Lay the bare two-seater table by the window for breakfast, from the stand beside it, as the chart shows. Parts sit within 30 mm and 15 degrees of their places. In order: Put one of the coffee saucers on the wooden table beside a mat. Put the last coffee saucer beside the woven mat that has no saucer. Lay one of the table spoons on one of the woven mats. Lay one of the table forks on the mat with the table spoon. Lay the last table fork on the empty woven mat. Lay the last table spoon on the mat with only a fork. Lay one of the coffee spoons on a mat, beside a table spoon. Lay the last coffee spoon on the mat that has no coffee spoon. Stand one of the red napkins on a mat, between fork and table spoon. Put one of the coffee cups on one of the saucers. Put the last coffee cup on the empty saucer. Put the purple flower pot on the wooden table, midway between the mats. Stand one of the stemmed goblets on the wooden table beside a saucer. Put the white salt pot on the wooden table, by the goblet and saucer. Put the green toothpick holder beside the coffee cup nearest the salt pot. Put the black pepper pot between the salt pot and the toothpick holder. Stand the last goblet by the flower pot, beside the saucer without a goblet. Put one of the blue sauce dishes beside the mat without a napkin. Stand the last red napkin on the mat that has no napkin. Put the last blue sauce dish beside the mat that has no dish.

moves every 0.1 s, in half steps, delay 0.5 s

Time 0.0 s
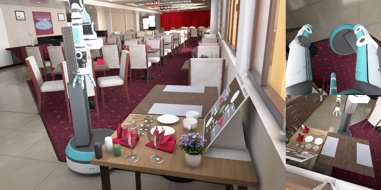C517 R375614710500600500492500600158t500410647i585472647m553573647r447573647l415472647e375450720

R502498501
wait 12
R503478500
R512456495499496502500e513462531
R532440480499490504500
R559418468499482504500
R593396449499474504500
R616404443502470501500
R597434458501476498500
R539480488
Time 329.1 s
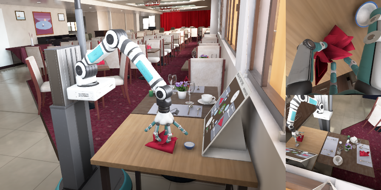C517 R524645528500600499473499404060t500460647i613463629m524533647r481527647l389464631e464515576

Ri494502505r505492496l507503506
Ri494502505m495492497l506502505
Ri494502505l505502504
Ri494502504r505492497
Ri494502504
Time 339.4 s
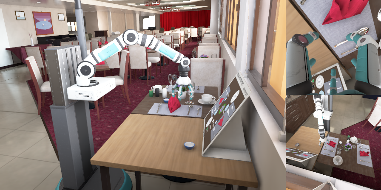C517 R571626640500600500598500478117t500431647i560481647m538552647r462552647l440481647e480518629

R503496389500494500500t500509500i496501500m497496500r503496500l504502500
R499496391500492500500t500509500m498497500r502497500l502501500
R495498390498492499500t500505500i498501500
R492496390498494499500t500506500
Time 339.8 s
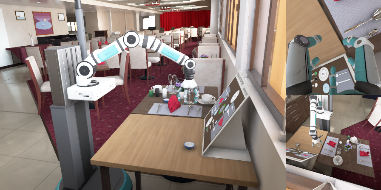C517 R575626619500600501598500483096t500439647i549485647m531543647r468543647l451484647e482520621

R486496391500494500500t500503499i495502499m497495499r503496499l505502499
R483498391500492500500t500508498i489503497m493490497r507491497l511503497
R480502391500492500500t500501500i501500500m500500499r500500499l500499500
R476504393498494499500i504499501l497499501
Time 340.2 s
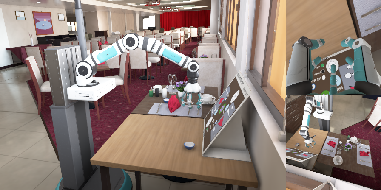C517 R576626595500600501599500488080t500451647i544486647m528538647r473538647l456486647e483522610

R472506392498494499500
R468510394499492502500r498502501
R467516395500492500500
R463522400498494499500l499500500
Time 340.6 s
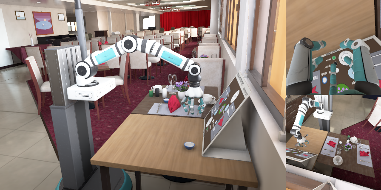C517 R573626569500600501600500494064t500457646i537488645m523531645r477532645l463488645e482526597

R462532407498494499500m500500501
R463544418
R473550439500496500500
R484548466
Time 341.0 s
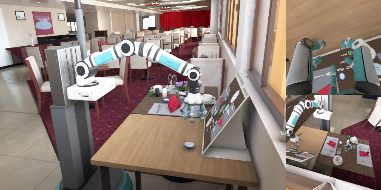C517 R566628546500600501600500500074t500455647i543486647m526536646r473536646l458486647e479531586

R492536488
R495516496
hold
hold
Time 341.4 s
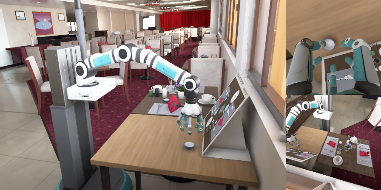C517 R560636529500600501600500503074t500455647i543486647m527536647r473536647l457486647e478536579

hold
hold
hold
hold
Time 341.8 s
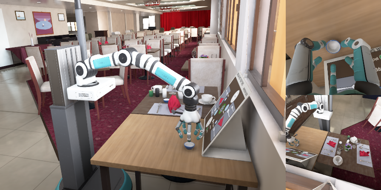C517 R558643526500600501600500504074t500455647i543486647m527536647r473536647l457486647e478541576

R497498503
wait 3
R499518502
R497538503
R497552503499500502500
R496552502
R496546502
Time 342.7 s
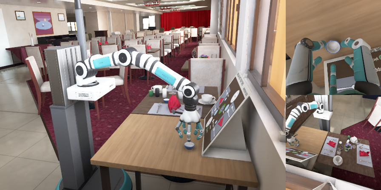C517 R558643526500600501600500504074t500455647i543486647m527536647r473536647l457486647e478541576

R497532500
R497516500
hold
hold
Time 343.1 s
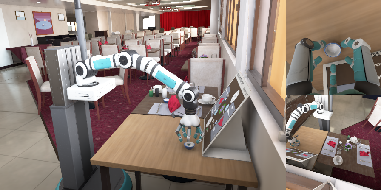C517 R558650527500600500600500504074t500455647i543486647m527536647r473536647l457486647e479546576

hold
hold
Rt500504500i496501500m497497500r502497500l504501500
Rt500505500i495501500m497496500r503496500l505502500
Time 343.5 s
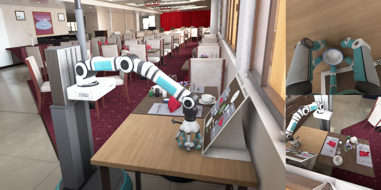C517 R558658527499600500600501504074t500455647i543486647m527536647r473536647l457486647e480551575

Rt500506500i495501500m497495500r503496500l505502500
Rt500505500i495501500m497495500r503496500l505502500
Rt500505500i495502500m497495500r503496500l505501500
Rt500505500i495502500m496496500r503496500l505501500
Rt500505500i495502500m496496500r503496500l505501500
Rt500505500i495502500m496495500r503496500l505502500
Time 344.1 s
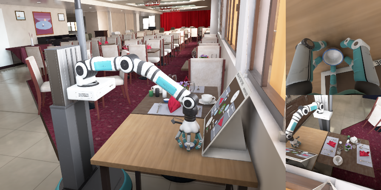C517 R558658527500600500600500504069t500458647i540487647m525534647r475534647l460487647e480551575

Rt500501500i495502500m499499500r503496500l501500500
R499498502t500502499i498501499m498497499r502499499l503501499
Rt500506498i494502497m495493497r504495497l508502497
Rt500509496i490503495m493490495r507491495l513504495
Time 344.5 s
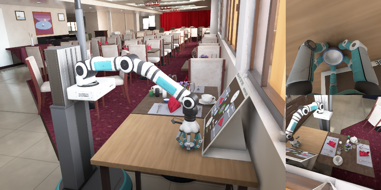C517 R558658527499600500600501504055t500465647i534489647m521528647r478529647l466489647e480551575

Rt500510496i488504495m491488494r508489495l514505494
hold
Rl513504495
hold
hold
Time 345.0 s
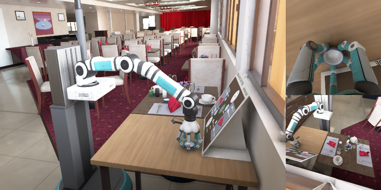C517 R558658527499600500600501504052t500467647i531490646m519527647r480528646l468489647e480551575

R499480502
R498462509
R499450530
R503450554
R505452576
R505456592
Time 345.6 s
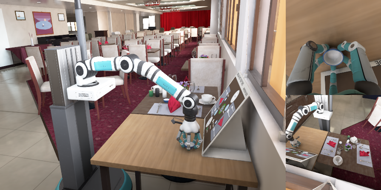C517 R558656527499600500600501504050t500468646i531490646m519527647r480527646l468490646e480550575

R504458599500500500500
R505462602
R505466602
R505468602
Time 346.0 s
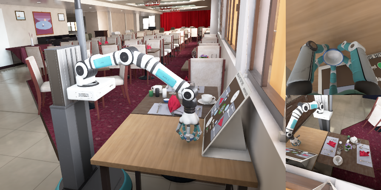C517 R559646537500600500600500504050t500468646i531490646m519527647r480527646l468490646e479537581

R503470601
R505470602
R505470602
R505470602
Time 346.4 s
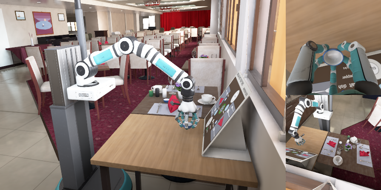C517 R560639557500600499600500504050t500468646i531490646m519527647r480527646l468490646e479526589

R505472602
R505472602
R505472602
R506472600
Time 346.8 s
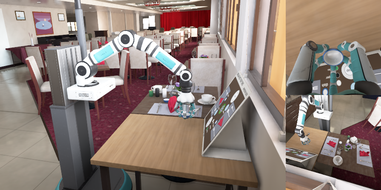C517 R562632582500600499600500504050t500468646i531490646m519527647r480527646l468490646e477516603

R503472601
R503472601
R505472602
R506472600
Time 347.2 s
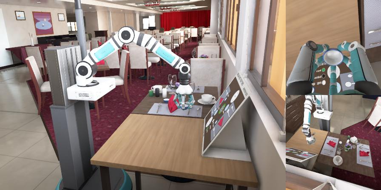C517 R563627604500600499600500504050t500468646i531490646m519527647r480527646l468490646e476512614

R506470600
R503472601
R505472602i489505496m491489494r507489495
R503472601
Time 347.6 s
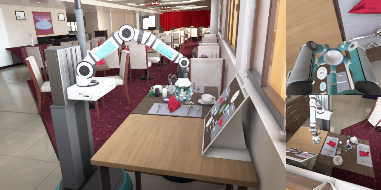C517 R565621627500600499600500504050t500468646i531490646m519527647r480527646l468490646e475510624

R504474596
R503476588
R503480569
R501484550
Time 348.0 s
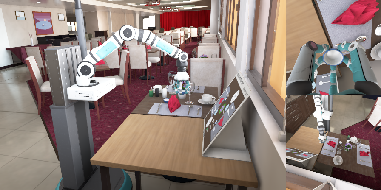C517 R566616646500600499600500504050t500468646i531490646m519526647r480527646l468490646e475510631

R500490526
hold
hold
R497496497
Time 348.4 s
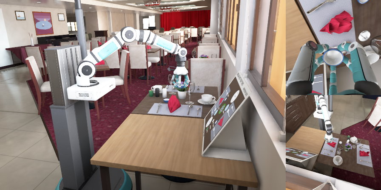C517 R568611668500600499600500504050t500467646i531490646m519527646r480527646l468489646e475514642

hold
hold
hold
R497498497
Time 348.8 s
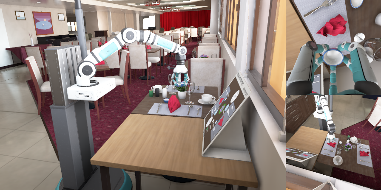C517 R568610672500600500600500504050t500467646i531490646m519527646r480527646l468489646e475515643

hold
R497496497i489503496m491489495r507489496l513506495
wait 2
B499502500
B495508500
B490516500
B485524500
B480530500
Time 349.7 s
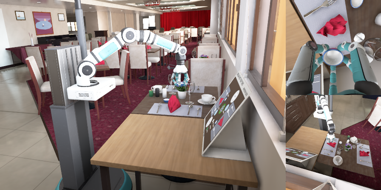C517 R568610672500600500600500504050t500468646i531490646m519527647r479527646l468490647e475515643

B477535500
B475539500
B474541500
B473542500
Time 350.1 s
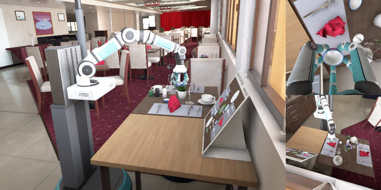C517 R567610675500600500600500504050t500468646i531490646m519527647r479527646l468490647e474515647

B474540500
B477536500
B480531501
B484525500
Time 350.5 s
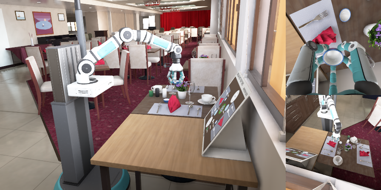C517 R561610695500600500600500504050t500468646i531490646m519527647r479527646l468490647e468515669

B488518500
B494510500
B500505500
B507509500
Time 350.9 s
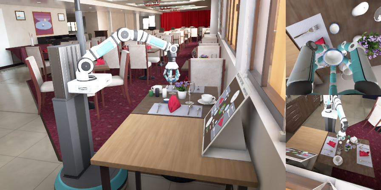C517 R556610712500600500600500504050t500468646i531490646m519527647r479527646l468490647e463515683

B513520500
B520531500
B525540500
B530547500
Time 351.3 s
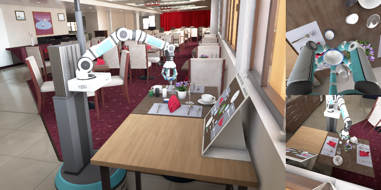C517 R553610722500600500600500504050t500468646i531490646m519527647r479527646l468490647e461514693

B533552500
B534554500
B534554500
B532551501
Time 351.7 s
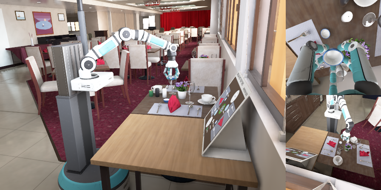C517 R562610729500600500600500504050t500468646i531490646m519527647r479527646l468490647e472515702

Ri490504497r508489495l513505495 B530547501
B526540500
B520532500
B513522500
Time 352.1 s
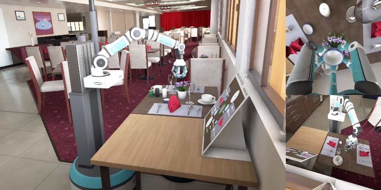C517 R580610745500600500600500504050t500468646i531490646m519527647r479527646l468490647e487515716

B507511500
hold
hold
hold
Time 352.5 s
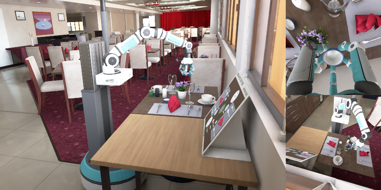C517 R600610762500600500600500504050t500468646i531490646m519527647r480527646l468490647e508514734

hold
hold
hold
hold
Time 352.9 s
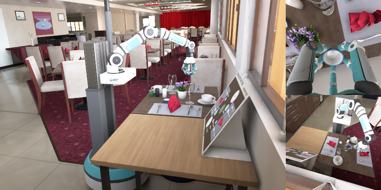C517 R603610766500600500600500504050t500468646i531490646m519527647r480527646l468490647e510514737

R503518500
R510542503
R518570507
R522586508
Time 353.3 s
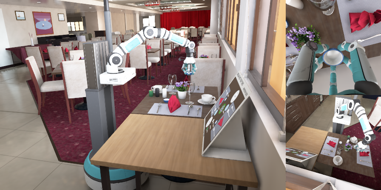C517 R603610766500600500600500504050t500468646i531490646m519527647r480527646l468490647e510515737

R523598506
R525600507
R521596506
R515588504
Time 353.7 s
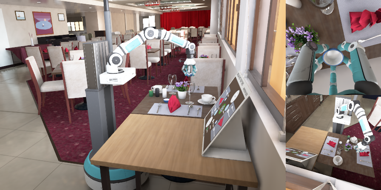C517 R604615766500600500600501504050t500468646i531490646m519527647r480527646l468490647e512518737

R509574502
R503560500
R500544500
R497530500
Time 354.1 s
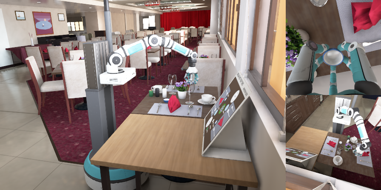C517 R610635768499600500600501504050t500468646i531490646m519527647r480527646l468490647e520534740

R497514500
hold
hold
hold
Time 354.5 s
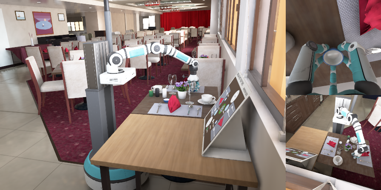C517 R613653769499600500600501504050t500468646i531490646m519527647r480527646l468490647e524548741

Rt500504499i495502498m496494498r504494498l507502498
Rt500499500i499500500m500499500r500499500l501500500
R497498497i501500500m500501500r500501500l499500500
Rm500501500r500501500
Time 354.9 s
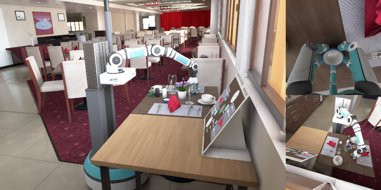C517 R613657769500600500600500504050t500468646i531490646m519527647r480527646l468490647e524552741

Rt500500499i501500500r500501500l499500500
Rt500499500i501500500m501501500r499501500
Rt500495500i505498500m503504500r497504500l495498500
Rt500492500i507498499m505507499r496506499l494498499
Rt500494500m504505499r497504499
Ri504499500r499502500l497499500
Rt500499500
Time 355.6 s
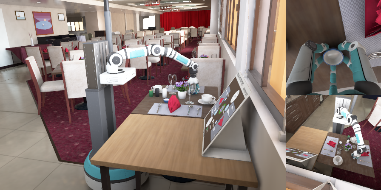C517 R613658769500600500600500504054t500466646i533490647m520528647r479529647l466489647e524551741

hold
hold
hold
R498474499t500496500i504498500m502503500r498503500l497499500
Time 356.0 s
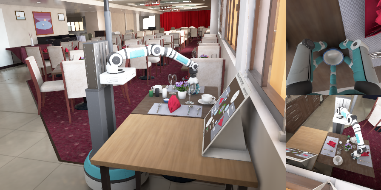C517 R613657769500600500600500504067t500459646i539488646m524534646r475534646l461487646e524551741

R497450500t500493500i507497500m504505500r496506500l494498500
R494422498t500490500i510497500m506508500r494508500l490497500
R490404497t500489500i511497500m507509500r493509500l489496500
R484390495t500489500i511496500m507510500r493510500l488496500
R475390493t500489500i511496500m507510500r493510500l489496500
R463392488
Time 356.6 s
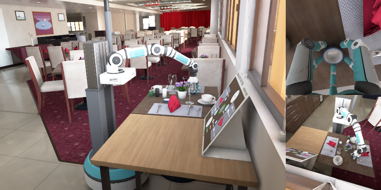C517 R613654769500600500600500504072t500456646i541487647m525536646r475535647l459487647e524550741

R453398485m503504500
R440408479
R425420475
R412434472
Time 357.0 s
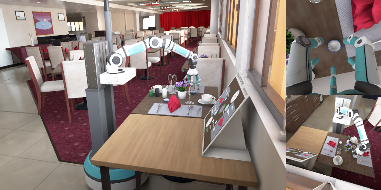C517 R610634768500600500600500504097t500443647i554483647m533546646r467546647l446483647e520535740

R403448470
R399460466
R396464466
R396466466
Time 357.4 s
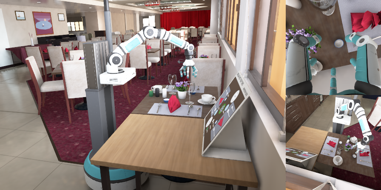C517 R597611764500600500600500504110t500437647i559481647m537551646r463551647l441481647e507509736

R396466466
R396466466
R396466466
R400468467
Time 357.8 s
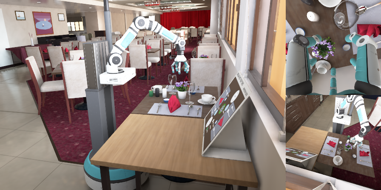C517 R579603758501600500600499504110t500437647i559481647m537551646r463551647l441481647e494495732

R409470469502502501500
R427476476
R446482481
R470490489
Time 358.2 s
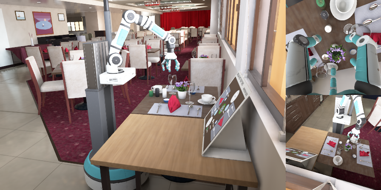C517 R556596751501600500600499504110t500437647i559481647m537551646r463551647l441481647e474483725

hold
R498500499
hold
hold
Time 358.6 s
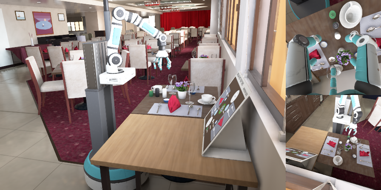C517 R539590746501600501600499503110t500437647i559481647m537551646r463551647l441481647e455477719

hold
hold
hold
hold
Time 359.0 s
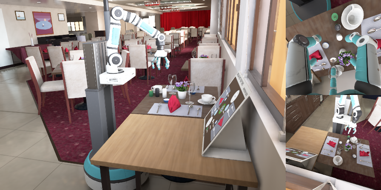C517 R536589745500600501600500503110t500437647i559481647m537551646r463551647l441481647e451476718

hold
hold
hold
hold
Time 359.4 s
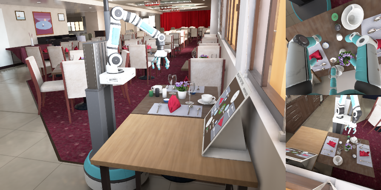C517 R536589745500600501600500503110t500437647i559481647m537551646r463551647l441481647e452476718

hold
hold
hold
hold
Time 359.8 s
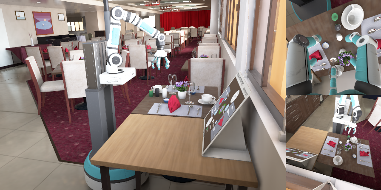C517 R536589745500600501600500503110t500437647i559481647m537551646r463551647l441481647e452476718

done
